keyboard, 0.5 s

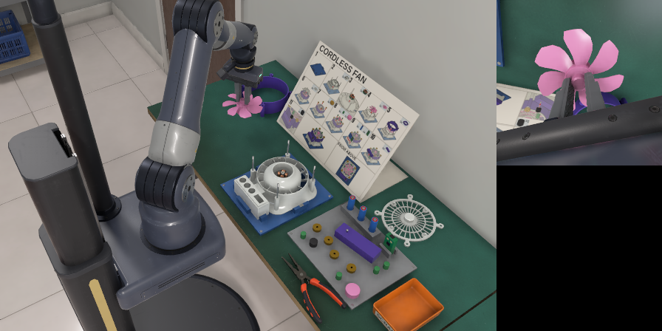R -10 997 1259, 0 100 1, -89 0 45, 18. Base. Camera 1128, 0 72 70, 100 -1 0

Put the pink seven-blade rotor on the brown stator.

> d48 r23 s107 q7 x18
